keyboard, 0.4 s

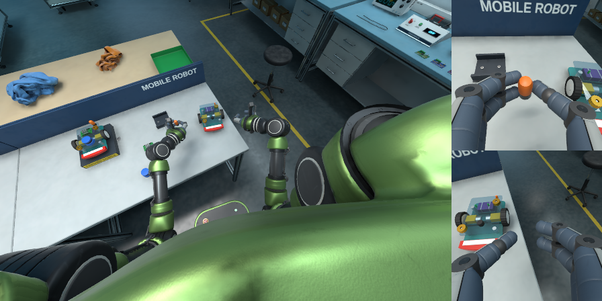R 84 601 483, -20 57 80, 97 0 24, 23, tips 0 -21 145, 12 20 146, -12 20 146. L -255 643 466, -24 44 86, 96 0 27, 11, tips 0 13 145, 12 -15 146, -12 -15 147. Base. Camera 1633, 0 90 43, 100 0 0

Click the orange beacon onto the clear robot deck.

L> d76 f1 w77 e4 x11
